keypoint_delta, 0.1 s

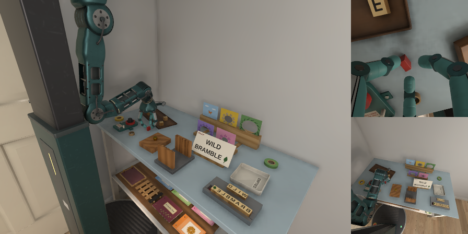R -145 497 957, 0 100 0, -16 0 -99, 32, tips 0 -24 153, 21 12 153, -21 12 153. Camera 538, 1 42 91, 100 -2 0

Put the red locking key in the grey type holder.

R500512500501500504499500495t500499500i500500500m500500500
